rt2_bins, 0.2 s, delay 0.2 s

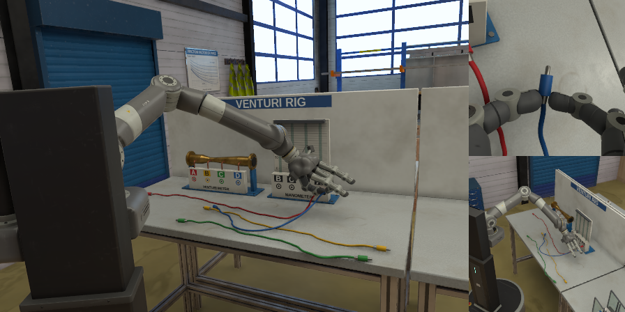R 367 -681 84, -4 -66 -75, -79 -45 43, 6, tips 0 -18 159, 30 94 177, 0 12 161, -30 95 176. Base. Camera -824 -316 479, 98 -4 -20, -5 -100 -6

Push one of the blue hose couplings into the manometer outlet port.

0 148 145 124 124 142 154 255 128 128 128 128 128 128 128 128 128 128 128 128 128 128 128
